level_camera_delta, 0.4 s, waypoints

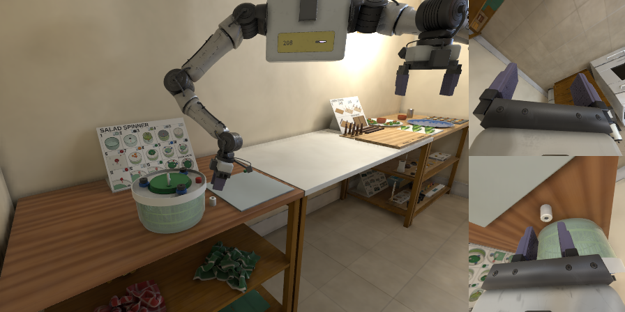R -72 410 873, -31 95 -7, 22 0 -98, 37. L 477 53 652, 0 100 0, 98 0 -18, 94. Base. Camera 498, 0 32 95, 100 1 0

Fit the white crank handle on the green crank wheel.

R501510502499499501500 L500500500 B500500500
